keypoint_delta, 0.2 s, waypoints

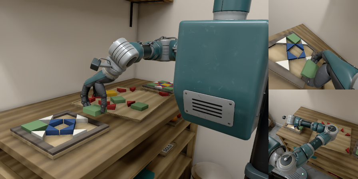R -127 246 667, -1 100 2, -83 -2 55, 56, tips 15 9 124, 23 81 125, 6 80 126, -10 41 61, -21 40 55. Base. Camera 330, 1 26 97, 100 -5 0

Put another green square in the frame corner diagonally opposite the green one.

R484519472487500507511501492t500505500i500498500m500497500r500499501l500500500 B499501500
